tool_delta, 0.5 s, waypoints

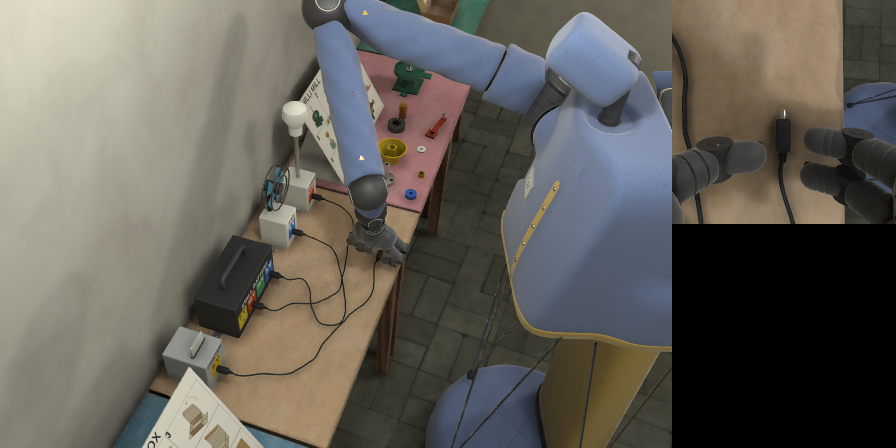R 118 1476 1279, 13 94 30, 93 0 -38, 26, tips 0 -25 159, 15 24 160, -15 24 160. Base. Camera 1501, 0 73 69, 100 0 0

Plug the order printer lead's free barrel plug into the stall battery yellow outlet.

R497499516500500500501t500500500i500500500m500500500
